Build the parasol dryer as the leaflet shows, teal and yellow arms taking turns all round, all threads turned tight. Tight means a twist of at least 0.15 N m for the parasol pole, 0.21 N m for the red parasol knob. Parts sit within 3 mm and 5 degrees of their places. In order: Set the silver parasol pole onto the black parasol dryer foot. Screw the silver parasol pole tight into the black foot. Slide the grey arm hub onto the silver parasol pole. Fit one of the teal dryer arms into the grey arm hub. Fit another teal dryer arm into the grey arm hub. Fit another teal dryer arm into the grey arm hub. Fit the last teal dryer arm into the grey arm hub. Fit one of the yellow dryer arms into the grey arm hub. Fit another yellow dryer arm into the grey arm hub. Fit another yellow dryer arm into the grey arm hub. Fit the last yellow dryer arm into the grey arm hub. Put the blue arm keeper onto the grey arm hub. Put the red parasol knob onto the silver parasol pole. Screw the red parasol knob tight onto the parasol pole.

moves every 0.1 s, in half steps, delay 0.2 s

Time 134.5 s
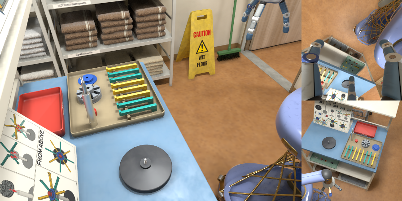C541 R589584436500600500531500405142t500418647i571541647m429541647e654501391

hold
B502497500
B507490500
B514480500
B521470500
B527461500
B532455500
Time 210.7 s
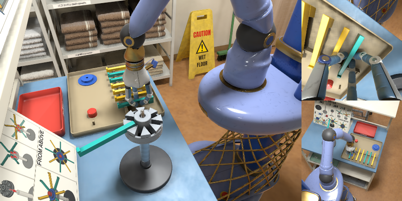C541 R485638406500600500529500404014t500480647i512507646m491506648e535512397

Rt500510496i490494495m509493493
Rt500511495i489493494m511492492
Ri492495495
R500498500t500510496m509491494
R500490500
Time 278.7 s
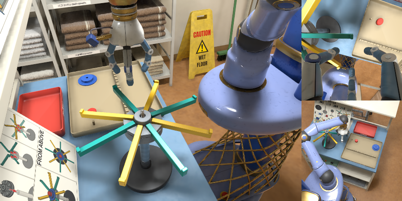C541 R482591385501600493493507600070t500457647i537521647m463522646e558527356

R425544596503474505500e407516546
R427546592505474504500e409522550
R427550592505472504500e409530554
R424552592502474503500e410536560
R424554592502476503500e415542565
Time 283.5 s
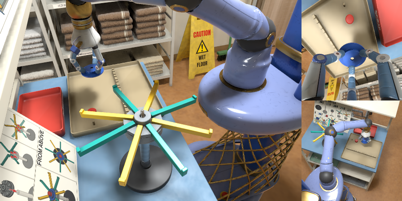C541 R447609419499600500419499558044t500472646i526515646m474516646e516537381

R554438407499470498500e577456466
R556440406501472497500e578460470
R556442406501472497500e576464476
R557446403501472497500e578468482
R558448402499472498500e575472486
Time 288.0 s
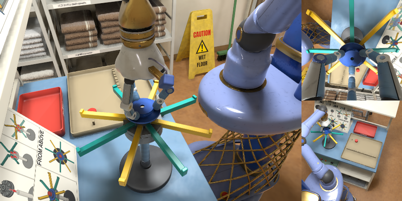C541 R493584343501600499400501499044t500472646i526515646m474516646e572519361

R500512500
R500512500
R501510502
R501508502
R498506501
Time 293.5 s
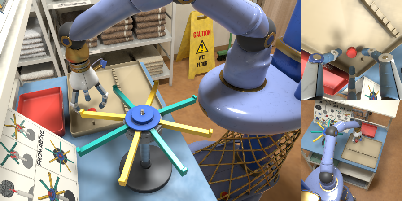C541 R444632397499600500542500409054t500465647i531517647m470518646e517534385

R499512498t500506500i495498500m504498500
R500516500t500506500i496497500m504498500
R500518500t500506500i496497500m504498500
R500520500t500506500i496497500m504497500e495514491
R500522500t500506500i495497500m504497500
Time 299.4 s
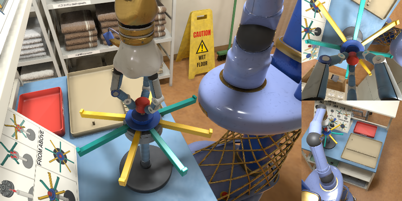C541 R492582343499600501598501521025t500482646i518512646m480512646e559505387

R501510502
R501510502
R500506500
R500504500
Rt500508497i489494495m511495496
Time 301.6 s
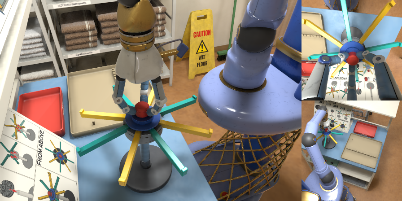C541 R493585343501600500476500403025t500483646i518511646m481512646e564508380

R502500499500618500500e518514471
R502500499500618500500
R502500499500616500500
R499500498500616500500e518522464
R499500498500618500500
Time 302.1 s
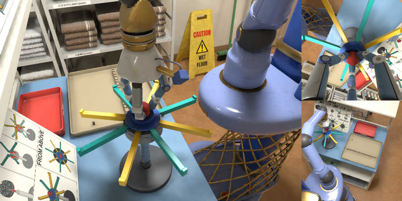C541 R494585343501600499403501475025t500483646i518512646m481512646e568511373

R499500498500618500500
R497500499500618500500e514530461
R497500499500618500500
R497500499500618500500
R497500502500618500500e509538460
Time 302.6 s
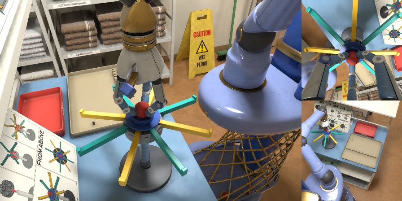C541 R493585342500600499432501573025t500483646i519511646m481512646e572517363

R497502502500618500500
R497502502500616500500
R497500502500604500500e499536468
R497500502500578500500
R497500502500550500500
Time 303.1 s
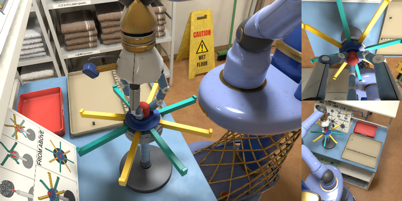C541 R492586342499600499531501595025t500482646i518511646m481512646e574526354

R499500503500522500500
hold
hold
R498500501500498500500t500509497i487495495m511493495
R498500501500494500500t500503499i496498499m504498499
R499500503500482500500t500499500i501500500m500501500
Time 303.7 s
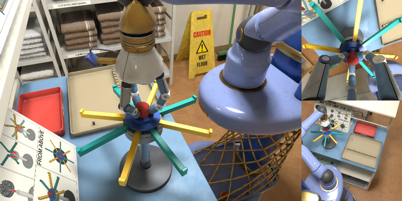C541 R492586342498600500558501581025t500482646i518511646m481512646e574531350

R501502502500464500500i501500500m500501500
R503502501500430500500t500499500i502501500m500501500e500480516
R503500501500400500500t500498500i502501500m499501500
R504498502500384500500t500494500i505502500m496503500
R504498502500380500500t500492499i504501500e494462536
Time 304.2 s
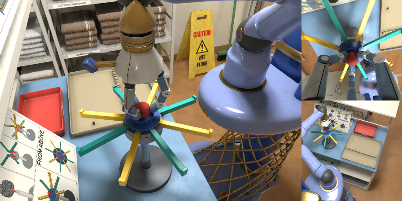C541 R492586342499600499533501594030t500480647i520512646m478513646e574528352

R501498502500380500500t500494500i503501500m498501500
R501500502500380500500t500498500
R500498504500380500500e486468539
R499498503500380500500
R500500500500380500500
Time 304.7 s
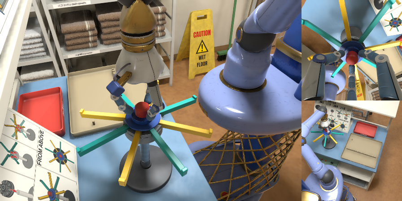C541 R493586343500600499433501574041t500472646i524514646m475515646e572518362

R498500501500380500500e483478534
R498498501500380500500
R499498498500380500500
R498498501500380500500e486486527
R500498500500382500500
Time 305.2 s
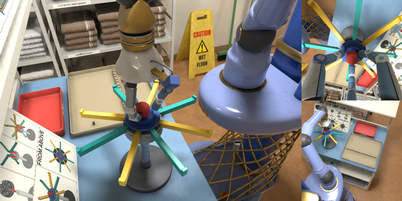C541 R493586343501600500404500473041t500472646i524514646m475515646e568511372

R501500497500380500500
R499500498498380501500
R499500498498382501500e488492519
R500498500500382500500
R502500499500382500500
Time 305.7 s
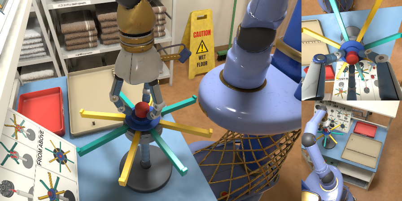C541 R492586343500600500480500402041t500472646i524514646m475515646e563508379

R500500500500380500500
R503500501500380500500e490496515
R502498499500380500500
R502498499499382498500
R501500502499386498500
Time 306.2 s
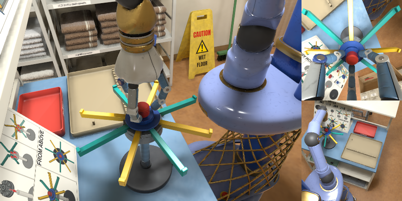C541 R493586343500600500578500437041t500472646i524514646m475515646e560506384

R501500502500412500500
R500500500498446501500e501498502
R500500500498474501500
R500500500
hold
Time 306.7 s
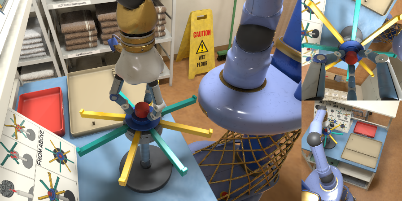C541 R493586343500600500598500518041t500472646i524514646m475515646e558505387

hold
Rt500504500i496498500m504498500
R500500500500502500500
R500500500500504500500t500504500i496498500m504498500
R500498500500506500500t500504500i496497500m504497500
R501498502500506500500t500505500i496497500m504497500
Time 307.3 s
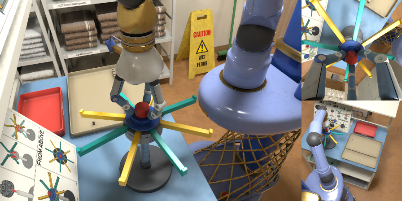C541 R493586343500600500598500521035t500475646i522513646m478513646e559505387

R501500502500508500500t500499500i496497500m504497500
R500500500500520500500t500502499i498499499m501499499
R500500500500538500500t500508497i492496496m508496496
R498500501500570500500t500514494i485492492m515492492
R500500500502600499500t500516493i481490490m518488490
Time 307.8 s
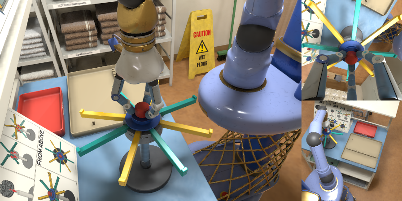C541 R493586343500600500599500512029t500476647i519510647m481511647e559505387

R500500500502614499500i481490490
R500498500500616500500e512506481
R500498500500618500500i481491490
R500500500501618502500
R498500501503616501500
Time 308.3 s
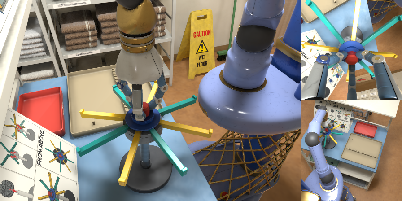C541 R493586343500600500574500432025t500479646i518510646m483511646e561506384

R499498503500618500500e513508476
R499498503500618500500
R499500503500618500500
R499500503500618500500m516487490
R499498503500618500500e515514470
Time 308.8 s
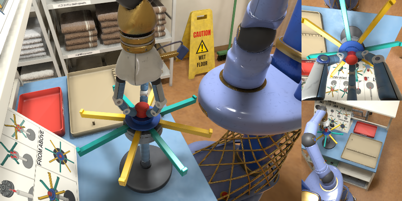C541 R493586343500600500476500403025t500479646i518510646m483511646e564508378

R499498503500616500500
R499500503503618501500
R499500503502618499500e515520466
R499498503500618500500
R499498503501618502500e516526465
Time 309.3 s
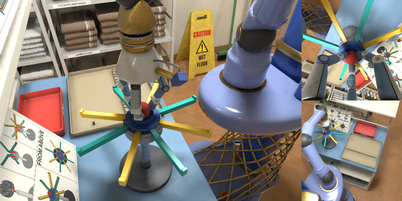C541 R493586343500600500403500475025t500479646i518510646m483511646e568512371

R499500503501616502500
R501500502500618500500e514532461
R499498503500616500500
R499500503502616499500i481492490m515487491
R501500502500618500500e508536463
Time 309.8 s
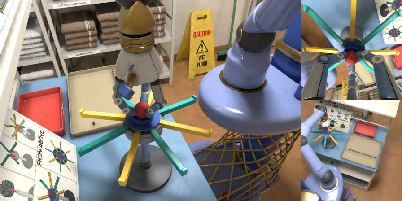C541 R493586343500600500432500574025t500479646i518510646m483511646e572518362

R501500502501620502500
R501500502501614502500
R499500503500590500500
R499500503500566500500e498526480
R498498501502536499500
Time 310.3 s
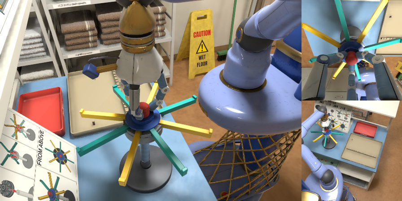C541 R493586343500600500531500595025t500479646i517510646m482510646e574527353

R500498500
Rt500513495i486493493m515490492
Rt500510496i489494495m512491494
Rt500508497i491496496m509493496
R501500502500498500500t500503499i497498499m503498499
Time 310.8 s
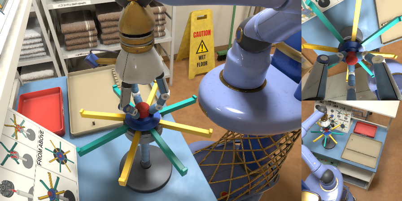C541 R493586343500600500559500581026t500478646i517510646m481510646e573531350

R501500502500494500500t500500499i500500499m500500499
R500500500500482500500t500499500i501501500m499500500
R500500500500464500500t500499500i501501500m499501500
R500498500500430500500t500498500i502501500m499501500
R501498502500400500500t500496500i505502500m497503500e499468526
R500498500498384501500t500496500i505502500m497503500
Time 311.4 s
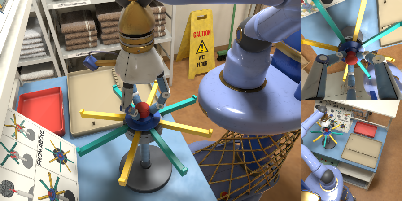C541 R493586343500600500547500588030t500476647i518512646m479510646e573529351

R500500500500380500500i504502500
R500500500500380500500t500499500e494464536
R500498500500382500500
R502498499499380498500i501500500
R501498502499380498500e488472538
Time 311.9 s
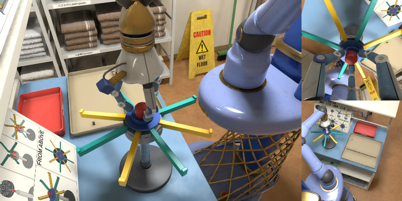C541 R493586343500600500450500587040t500472647i523514646m476514647e572520360

R501498502498380501500
R502498499500380500500
R500498500500380500500e484480533
R498500501500380500500
R500500500500382500500
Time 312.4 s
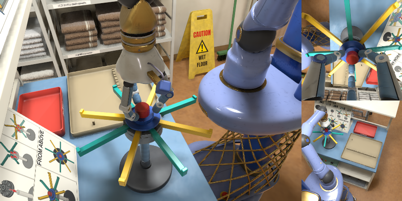C541 R493586343500600500400500495040t500472647i524514646m476514647e569512370

R500498500499380498500e484486528
R500498500499380498500
R500498500500380500500
R500500500500382500500e489492521
R500500500500382500500
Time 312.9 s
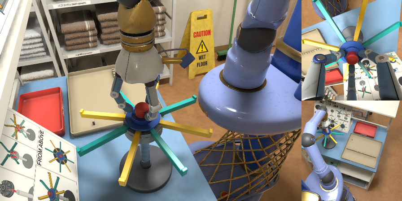C541 R493586343500600500459500409040t500472647i524514646m476514647e564508378

R500500500500382500500
R498498501498382501500e491494517
R500498500500380500500
R502500499500380500500
R500500500500380500500
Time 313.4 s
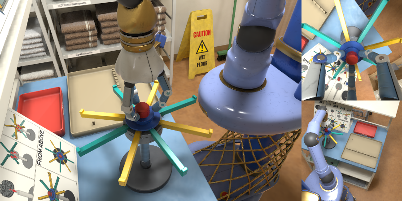C541 R493586343500600500562500421040t500472647i524514646m476514647e561506383

R500500500499388498500
R500500500500414500500
R500498500498444501500e499498503
R501498502498472501500
R500500500
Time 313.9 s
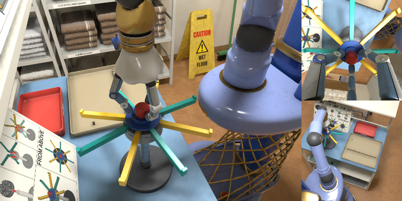C541 R493586343500600500600500510040t500472647i524514646m476514647e558505387

hold
hold
R500500500500502500500t500503500i498499500m502499500
R500500500500504500500t500505500i496498500m504498500
R500500500500504500500t500505500m504498500
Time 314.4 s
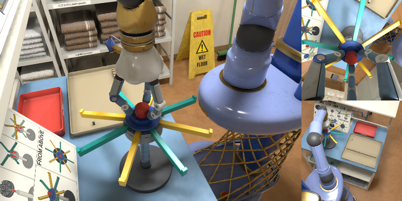C541 R493586343500600500598500522040t500472647i524514646m476514647e558505387

R500498500500504500500t500505500i496498500m504498500
R500498500500506500500t500505500i496498500m504498500
R501500502500508500500t500501500i496498500m504498500
R501500502500520500500t500502499i500499500m501499500
R501500502500538500500t500508497i493496497m507495497
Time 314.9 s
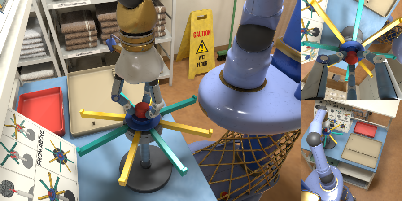C541 R493586343500600500598500518029t500478647i520512647m480512647e559505387

R500500500502570499500t500514494i486493493m514491492
R501500502502600499500t500517492i481490490m519488489
R501500502500614500500e513504483
R501498502500618500500
R503498501500618500500
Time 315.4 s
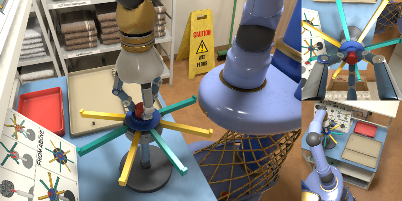C541 R493586343500600500595500469026t500479646i518510646m482511646e559506386

R503498501502618499500
R503498501502618499500
R500498500502618499500e513510476
R501498502501618502500
R502498499501618502500
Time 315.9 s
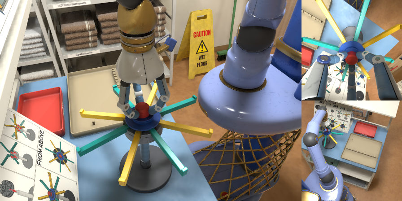C541 R493586343500600500518500402025t500479646i517511646m482511646e562507382

R501498502500618500500e514512473
R500498500500618500500
R500498500500618500500
R501498502500618500500e515518466
R500498500502616499500
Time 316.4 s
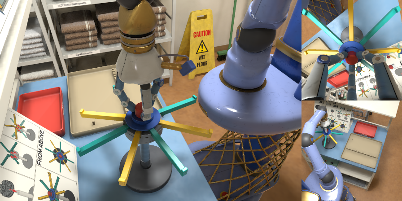C541 R493586342500600500422500437025t500480646i517511646m482511646e566510375

R500498500502618499500
R499498503500618500500e515526466
R501498502501616502500
R500498500501616502500
R499498503500618500500e510532462
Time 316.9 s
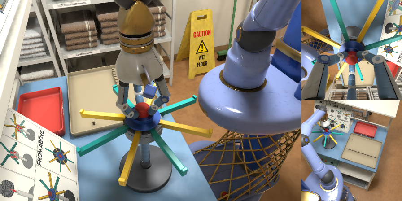C541 R493586342501600500408501539025t500480646i518510646m482511646e570515366

R499498503500618500500
R498498501500618500500
R499500503500618500500
R499500503502612499500e503538466
R499498503502592499500
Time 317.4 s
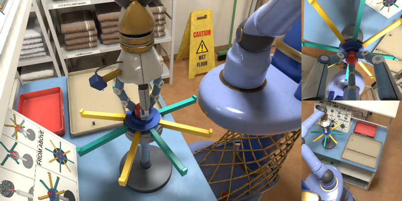C541 R493586342501600499490501600025t500480646i518510646m482511646e573524356

R499498503501564502500
R499498503501534502500
R499498503500512500500
hold
hold
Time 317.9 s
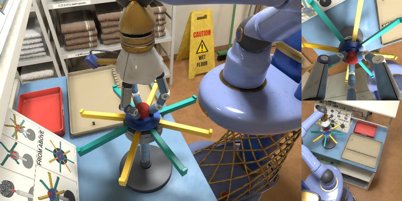C541 R493586342500600500558500582025t500479646i518510646m482511646e574530350

R498498501500498500500t500511496i488493494m513491493
R499498503500494500500t500503499i496498499m504497499
R499498503500482500500t500499500i501500500m499500500
R500500500500464500500t500499500i501501500m500501500
R500500500500430500500t500499499i502501499m500502499e499482517
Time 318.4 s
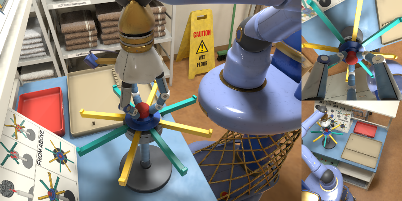C541 R493586343500600499556500583027t500478647i518511646m480510647e573530351

R501500502500398500500t500498499i503501499m499502499
R501498502500382500500t500495499i505502500m496503499
R501498502500382500500t500495500e494464534
R501498502500380500500i503502501m497502501
R500500500500380500500t500499501i502501501
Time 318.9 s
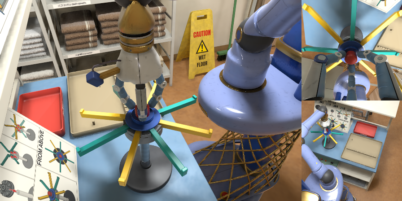C541 R493586343500600500481500598036t500474646i522513646m477513646e573524356

R500500500500380500500e488470535
R500498500500380500500
R500498500500380500500
R500498500499382498500e485478534
R498500501499380498500
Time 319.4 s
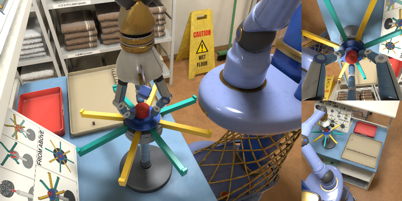C541 R493586343500600501404500528041t500471647i524514647m475514647e570515366

R499500498499380498500
R500498500500382500500e486484527
R500498500500382500500
R501500497499380498500
R499500498499382498500e486492523
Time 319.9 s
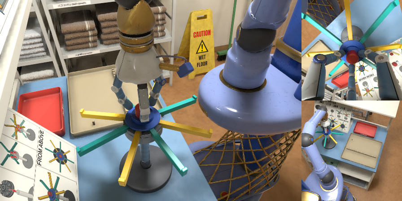C541 R492586343500600501431500427041t500472647i524514647m475514647e566510375

R500500500500380500500
R502500499500382500500
R500498500499382498500e490492518
R500498500499380498500
R502500499499380498500
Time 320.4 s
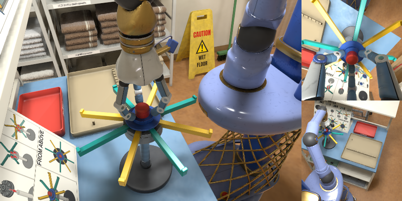C541 R492586343500600501533501406041t500472647i524514647m475514647e562507381

R503500501498380501500
R501500502498382501500e495496515
R501498502500388500500
R500500500500412500500
R500500500500444500500
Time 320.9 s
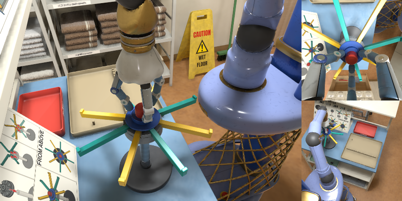C541 R493586343500600500599500486041t500472647i524514647m475514647e559506386

R501500502500474500500
R500500500500492500500
hold
hold
R500498500500502500500t500504500i497498500m503498500
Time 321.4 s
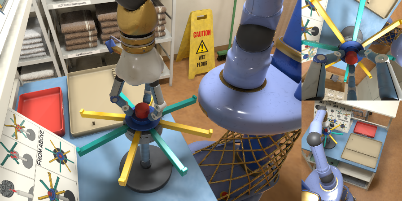C541 R493586343500600501598500522041t500472647i524514647m475514647e558505387

R500498500500504500500t500506500i495497500m505497500
Rt500506500m505497500
R500500500500504500500t500506500i495497500m505497500
R500500500500506500500t500501500i495497500m505497500
R501500502500508500500t500502499i499499499m502499499
R501500502500520500500t500508497i492495496m508495496
